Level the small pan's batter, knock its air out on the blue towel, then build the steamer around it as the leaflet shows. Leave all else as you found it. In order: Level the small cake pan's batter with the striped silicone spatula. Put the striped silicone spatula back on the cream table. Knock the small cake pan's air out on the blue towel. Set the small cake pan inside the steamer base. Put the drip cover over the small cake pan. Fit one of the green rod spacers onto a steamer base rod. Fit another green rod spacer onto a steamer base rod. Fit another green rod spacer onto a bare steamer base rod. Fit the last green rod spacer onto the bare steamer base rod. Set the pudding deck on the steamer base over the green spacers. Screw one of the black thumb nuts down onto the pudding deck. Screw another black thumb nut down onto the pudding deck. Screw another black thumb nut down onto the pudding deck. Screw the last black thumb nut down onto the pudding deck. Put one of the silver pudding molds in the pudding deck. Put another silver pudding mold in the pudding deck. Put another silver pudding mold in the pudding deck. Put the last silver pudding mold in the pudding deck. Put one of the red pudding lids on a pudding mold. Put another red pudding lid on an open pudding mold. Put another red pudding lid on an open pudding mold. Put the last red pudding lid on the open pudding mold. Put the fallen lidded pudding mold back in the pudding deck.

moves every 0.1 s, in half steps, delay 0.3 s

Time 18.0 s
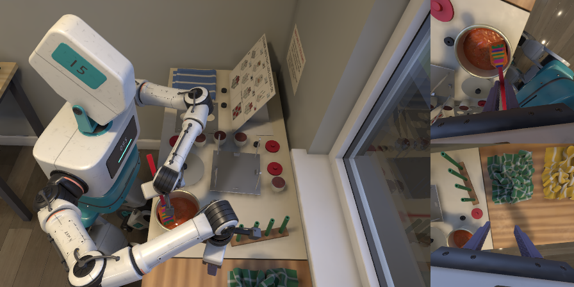C552 R509739329500600500475500403068e441690302 L461762396483591537409500459014e493695443

L535498518501560499500e492472509
L536500514501560499500e499486513
L537500509500560500500e505498515
L537500504500558500500e508500521
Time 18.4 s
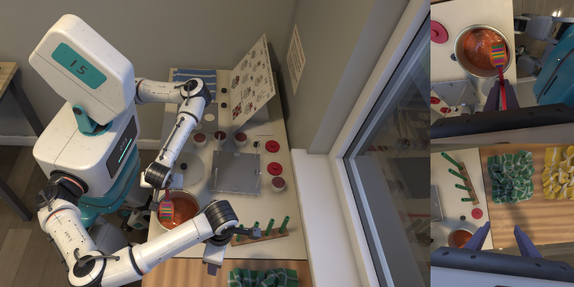C552 R509739329500600500475500403068e441690302 L468762403503591541400500508014e491687445

L538500499500558500500e508500521
L538500497500560500500e510498525
L536498492500560500500
L536498487500560500500
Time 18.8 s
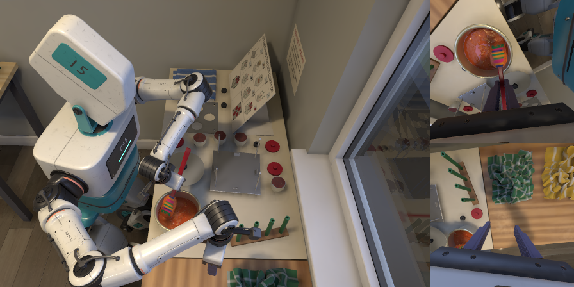C552 R509739329500600500475500403068e441690302 L476762405521591536414500551014e492685448

L536500484501558499500
L533500481500558500500
L530500476500560500500
L527500473500560500500e509504532
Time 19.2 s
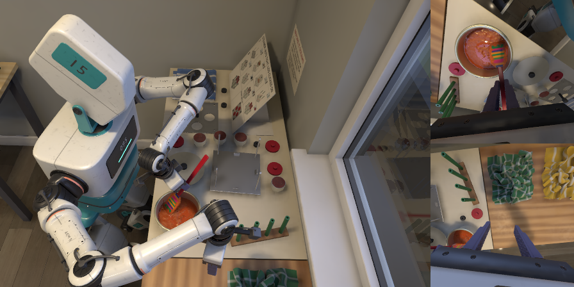C552 R509739329500600500475500403068e441690302 L484762403534591523445500583014e494686454

L524500470500560500500e509504532
L521498468500560500500e512510535
L517500467500560500500e516526533
L512500465499560499500
